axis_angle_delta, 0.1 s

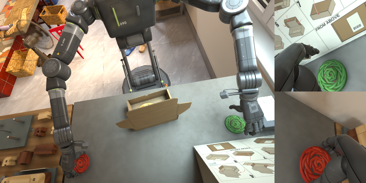R 683 -448 34, 0 0 -100, 90 -44 0, 91, tips 15 -6 125, 21 100 125, 4 101 125, -13 97 122, -27 97 106. L 680 364 63, 0 0 -100, -100 -6 0, 96, tips 15 20 119, 21 -110 123, 4 -114 121, -13 -114 117, -29 -112 97. Base. Camera 798 -28 802, -49 -5 -87, 21 96 -17

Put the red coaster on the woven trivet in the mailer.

right position: 0.0 0.0 0.4; gripper: 7.6; thumb: 0.2 1.2 0.2; index: -0.2 -1.2 0.2; middle: 0.1 -0.1 0.1; ring: 0.0 0.0 0.0; little: 0.0 0.1 0.0
left thumb: 0.0 0.0 0.0; index: 0.0 -0.3 -0.3; middle: 0.0 0.0 0.0; ring: 0.0 0.0 0.0; little: 0.0 0.0 0.0
base: 0.0 0.0 0.0
